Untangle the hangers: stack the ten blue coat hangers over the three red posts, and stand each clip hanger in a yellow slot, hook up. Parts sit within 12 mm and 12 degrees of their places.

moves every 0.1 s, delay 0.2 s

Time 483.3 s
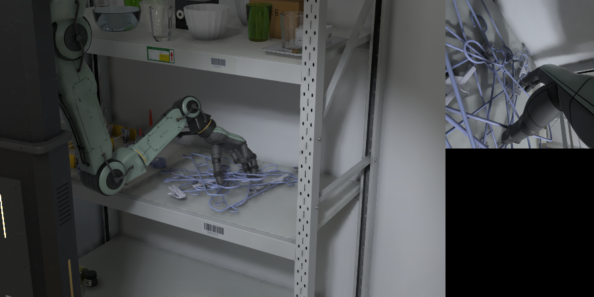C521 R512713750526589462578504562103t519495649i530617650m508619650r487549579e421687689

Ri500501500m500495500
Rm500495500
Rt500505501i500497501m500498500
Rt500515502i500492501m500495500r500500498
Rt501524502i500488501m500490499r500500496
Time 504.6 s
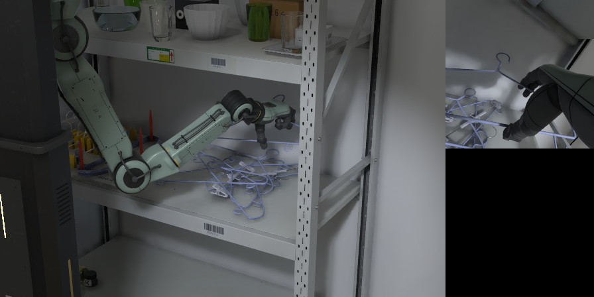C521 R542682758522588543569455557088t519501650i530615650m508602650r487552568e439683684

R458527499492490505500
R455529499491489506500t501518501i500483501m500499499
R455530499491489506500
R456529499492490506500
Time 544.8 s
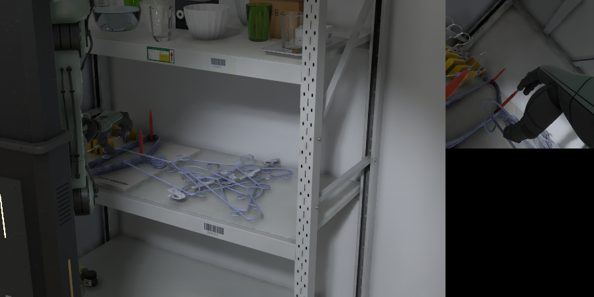C521 R418698794538578549529440574086t520503648i531609650m509608650r487548579e408689658

hold
R503501499497500503500t500498500i500502500m500503500
R508503497495500507500t500494500i500506500m500506500
R513505496493499510500t500491500i500509500m500509500
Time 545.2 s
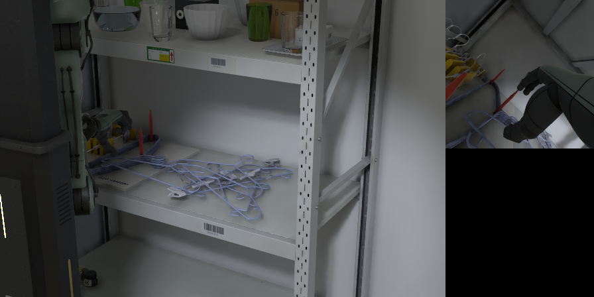C521 R418698793536580548530441575087t520503648i531609650m509609650r487548579e407689659

R516506495491498513500t500490500i500509500m500510500
R518507494490498515500t500491499m500510500
R519508494489498516500
R520508495488498517500t500498500i500503500
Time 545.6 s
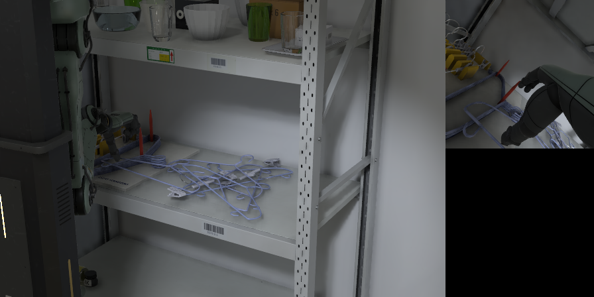C521 R424702791519591537538458583111t520490648i531621650m509622650r487548579e405689661

R521509494487498517500t500499500
R522510494486498518500i500502499
R522510494487498518500
R517507495490498514500
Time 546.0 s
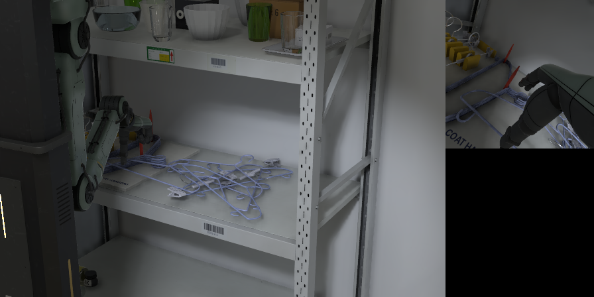C521 R432706787492598519542486590115t520488648i531623650m509624650r487548579e405690672

R510504497494499508500
R504501499497500503500
hold
hold
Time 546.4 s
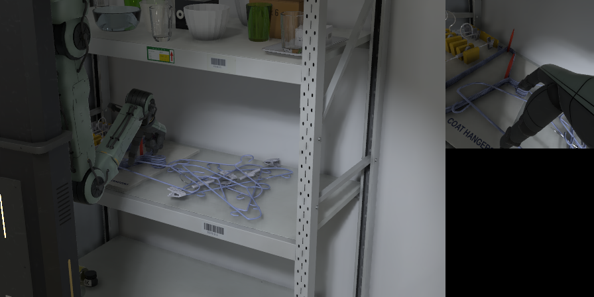C521 R437708785477597509541502591114t520488648i530619651m509625650r487548579e409689680

R499501500t500502501i500504499m499499500
R496502502t500506501i500501499m499496500
R491503505i500499499m500495500
R485505509t500503500m500499500
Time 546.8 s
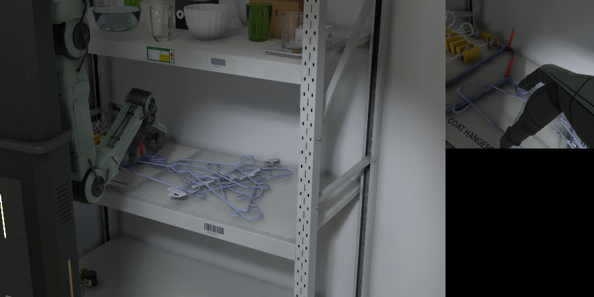C521 R436709785477597508541502591112t520491648i530621651m508623650r487548579e409689680

R481508511t500507501i500499500m500497500r500500499
R483511509t499500500m500498500r500500501
R488514506t500499500r500500501
R493515503
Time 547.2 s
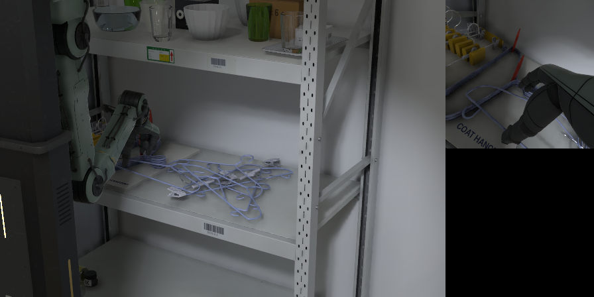C521 R429712790477597508541502591102t519497649i530618650m508619650r487548579e408689680

R496514501
R497511501
R498507501
R499503500
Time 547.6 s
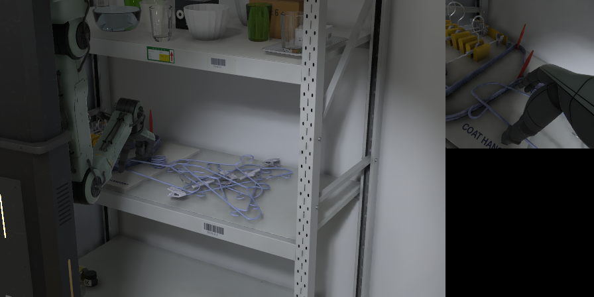C521 R426718791477597508541502591105t519494649i530618650m508619650r487548580e407690678

R500501500
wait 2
Rt500501500m500498500
Rt500504500i501497500m500495500
Rt500504500m500495500
Rt500504499i500497499m500495500
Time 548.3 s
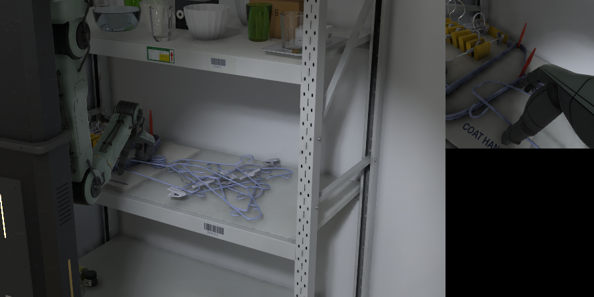C521 R426719791477597508541502591103t519495649i530618650m508617650r487548580e407690678

Rt500504499i500497499m500495500
Rt500505500i500496500m500495500
Rt500507500i500494500m500495500
Rt500507500i500494500m500495500
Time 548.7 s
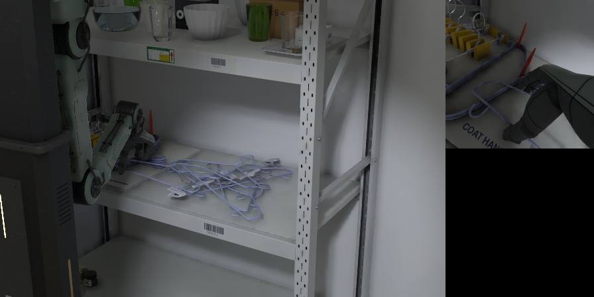C521 R426719791477597508541502591091t520501648i531613650m508611650r487548580e407690678

Rt500506500i500495500m500495500
Rt500500501i500501500m500495500
Ri500501500m501500500
Rt500511501i500494501m500497500r500500498
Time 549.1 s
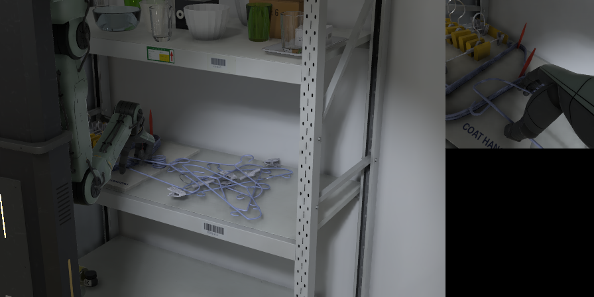C521 R426719791477597508542502591081t520506648i531608650m508605650r487548580e407690678

Rt501523499i499489500m500493499r500500496
Rt501529497i499485500m500488498
Rr500500496
Rt500524498i499484500r500500497
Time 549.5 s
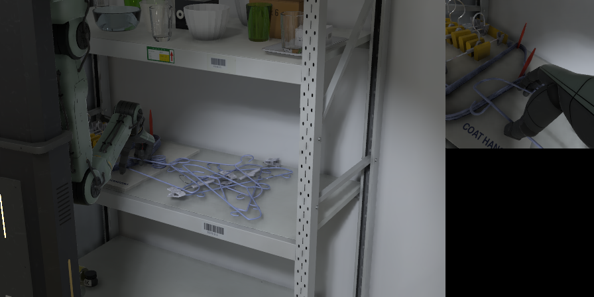C521 R426719791477597508542502591077t520509649i531608650m508603649r487548577e407690678

Rt500523498r500500497
Rr500500497
hold
Rr500501497
